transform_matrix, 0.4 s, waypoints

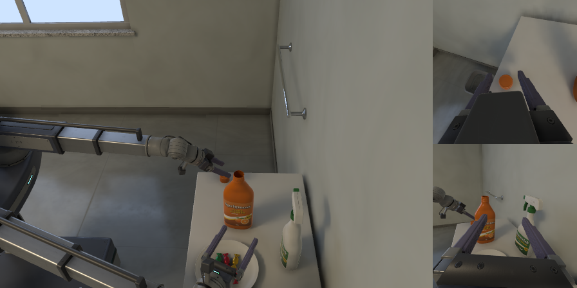R 936 -258 228, 42 91 0, 91 -42 0, 80. L 879 158 60, 65 29 -71, 41 -91 0, 58. Camera 935 -823 1065, -6 75 -66, 100 5 -3
right matrix: 0.001 0.907 0.421 0.936 -0.003 -0.421 0.907 -0.258 1.000 -0.002 0.003 0.228; gripper: 0.080
left matrix: 0.645 0.410 0.645 0.879 0.289 -0.912 0.291 0.158 0.708 -0.001 -0.707 0.060; gripper: 0.058

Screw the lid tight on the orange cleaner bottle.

right matrix: 0.000 0.907 0.421 0.936 -0.003 -0.421 0.907 -0.259 1.000 -0.002 0.003 0.222
left matrix: 0.645 0.410 0.645 0.879 0.289 -0.912 0.291 0.158 0.708 -0.001 -0.706 0.054
